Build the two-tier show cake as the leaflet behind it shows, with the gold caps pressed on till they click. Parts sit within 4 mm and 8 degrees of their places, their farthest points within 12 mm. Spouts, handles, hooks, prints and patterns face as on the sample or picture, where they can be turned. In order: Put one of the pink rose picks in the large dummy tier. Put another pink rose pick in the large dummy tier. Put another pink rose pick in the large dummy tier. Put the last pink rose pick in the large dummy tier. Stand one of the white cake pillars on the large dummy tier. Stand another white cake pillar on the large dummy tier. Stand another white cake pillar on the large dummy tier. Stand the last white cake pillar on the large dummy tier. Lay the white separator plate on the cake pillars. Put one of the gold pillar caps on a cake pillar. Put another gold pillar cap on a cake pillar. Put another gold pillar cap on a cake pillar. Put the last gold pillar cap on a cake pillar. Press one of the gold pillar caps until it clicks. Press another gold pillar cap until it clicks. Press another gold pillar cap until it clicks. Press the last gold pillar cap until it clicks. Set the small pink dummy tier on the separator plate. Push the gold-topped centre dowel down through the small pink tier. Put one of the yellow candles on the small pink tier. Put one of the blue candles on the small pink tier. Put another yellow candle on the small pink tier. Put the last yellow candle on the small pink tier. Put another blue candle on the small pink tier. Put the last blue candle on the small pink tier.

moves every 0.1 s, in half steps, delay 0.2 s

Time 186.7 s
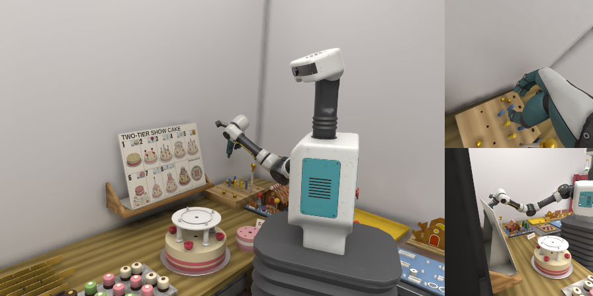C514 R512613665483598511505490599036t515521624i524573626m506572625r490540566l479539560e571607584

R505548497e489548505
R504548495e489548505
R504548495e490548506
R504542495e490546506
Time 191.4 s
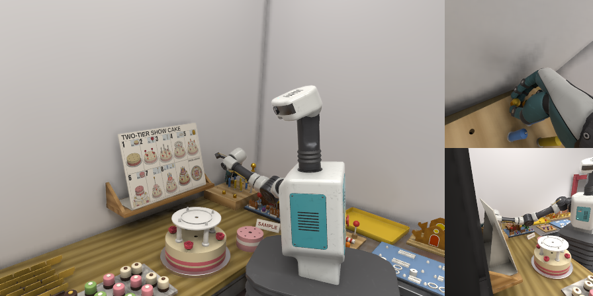C514 R512657686482598511505490599012t515530625i524556627m506558626r490540566l479539560e562629586

Rt500508498i498496498m500498498r500500499l500500499
R506492494t501513497i498494498m500497498r500500497l500500497
R506474494t501514496i499493498m500495498l501500497
R507450489i499493498r500500497
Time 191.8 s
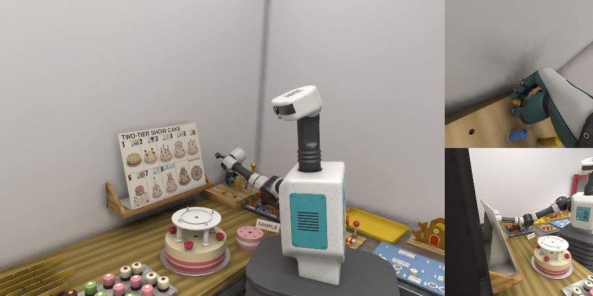C514 R512657686483598511505490599010t515531625i524555626m506558625r490540565l478539559e562629586

R508432479r500500497l501501498
R512430469l501500498
R512444462m499494497r500500497l500500498
R512462467r500500497l500500498
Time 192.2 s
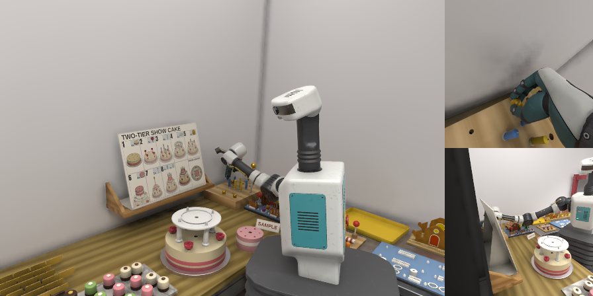C514 R513648685483598511505489599009t515532624i525554626m507558625r490540561l479540556e563627587

hold
R505494490t502508498i498495498m500496498r500501498l500501498
Rl500501498
hold
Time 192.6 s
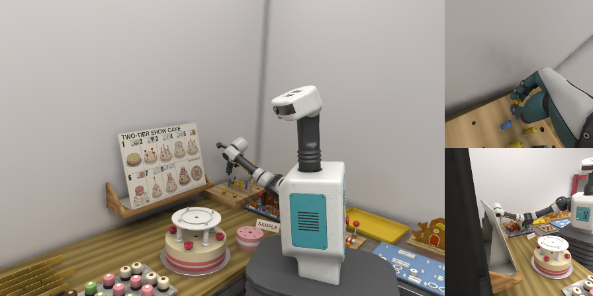C514 R514642680483598511505489599009t515532624i524554626m506558625r490540558l479540553e567627588

R506496494r499501499l500501499
R506490494
R506478494e475474497
R506464494t501508498m500496499r500502499e472458493
